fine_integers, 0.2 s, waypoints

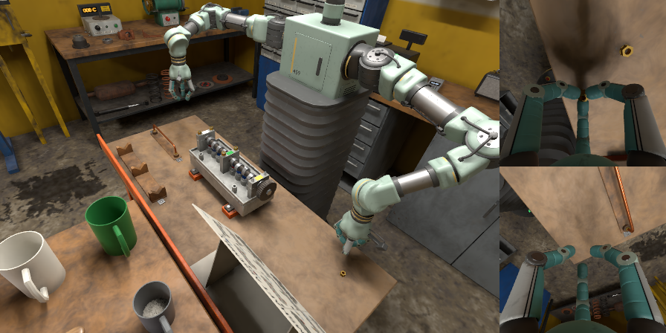R 376 -450 201, 0 0 -100, 50 -86 0, 27, tips 0 -22 147, 18 11 147, -19 10 147. L 300 442 31, 0 0 -100, 93 37 0, 9, tips 0 13 131, 11 -6 131, -11 -6 131. Base. Camera 885 609 780, -50 -57 -65, -77 63 5
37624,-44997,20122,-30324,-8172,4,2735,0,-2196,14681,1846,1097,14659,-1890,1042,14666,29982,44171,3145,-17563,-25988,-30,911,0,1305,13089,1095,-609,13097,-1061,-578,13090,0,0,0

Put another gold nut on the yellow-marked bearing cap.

37662,-45026,20091,-30304,-8168,2,2772,0,-2221,14690,1871,1122,14671,-1925,1050,14678,31869,37880,7132,-17561,-25976,-29,0,0,585,12602,1,-9,12316,12,-28,12305,6,-1,-1
